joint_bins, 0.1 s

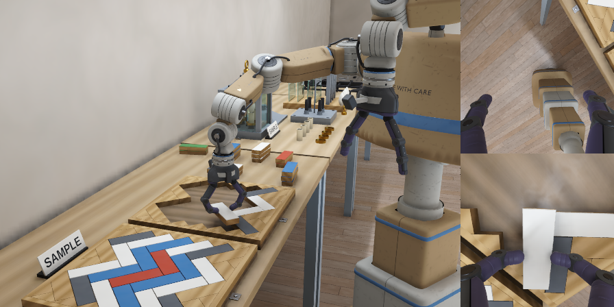R joints 87 18 -116 49 -67 15 -45, 496 -295 59, -1 0 -100, -98 18 1, 32, tips 0 -25 130, 0 24 131. L joints 131 7 -124 77 -72 45 -115, 442 168 330, 0 0 -100, 0 -100 0, 126, tips 0 75 146, 0 -74 147. Torso joints 570. Base. Camera 1218 794 638, -54 -79 -30, -82 57 -1

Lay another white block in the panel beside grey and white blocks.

127 125 127 124 129 130 127 36 128 128 128 128 128 128 128 128 128 128 128 128 128 255 128 128 128 128 128 128 128 128 128 128
